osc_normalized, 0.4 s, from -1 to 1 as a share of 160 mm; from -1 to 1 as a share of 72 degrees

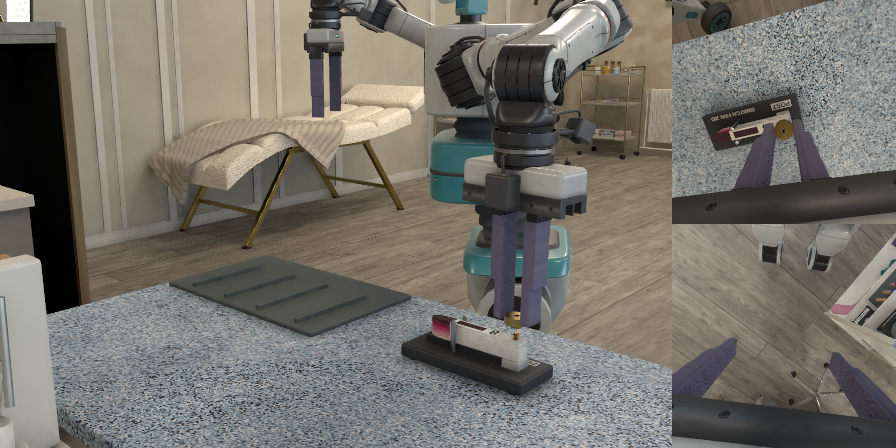R 372 -20 234, 0 0 -100, 0 100 0, 128. L -61 760 87, 0 0 -100, -82 58 0, 25. Camera -80 1610 387, 25 -94 -23, -97 -26 -1

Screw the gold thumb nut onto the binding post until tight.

[0.000, 0.000, 0.000, 0.000, 0.000, 0.000, -1.00, -0.001, -0.002, -0.055, 0.000, 0.000, 0.000, 0.68]
